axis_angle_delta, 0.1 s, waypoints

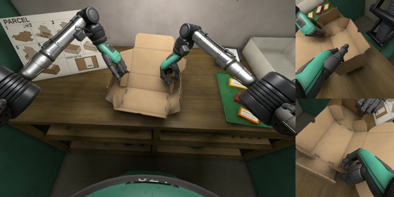R 542 -83 77, -26 -30 -92, 12 93 -34, 15, tips 16 31 124, 24 61 126, 6 61 126, -10 40 66, -22 39 59. L 520 203 126, -21 32 -93, 10 95 30, 0, tips 65 -96 79, 23 -80 105, 5 -84 111, -13 -79 106, -32 -69 91. Base. Head 3 50. Camera 108 4 540, 58 4 -82, 6 -100 0

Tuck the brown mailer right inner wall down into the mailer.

right position: 0.0 -0.1 0.0; rotation: -0.14 -0.66 -0.74 0.7; gripper: 0.0; thumb: -0.1 0.6 0.0; index: 0.0 -1.0 0.0; middle: 0.0 -1.0 0.0; ring: 0.0 0.0 0.0; little: 0.1 0.0 0.0
left position: 0.0 0.0 -0.1; thumb: 0.0 0.0 0.0; index: 0.0 0.0 0.0; middle: 0.0 0.0 0.0; ring: 0.0 0.0 0.0; little: 0.0 0.0 0.1
base: 0.0 0.0 0.0
head: 0.5 0.0
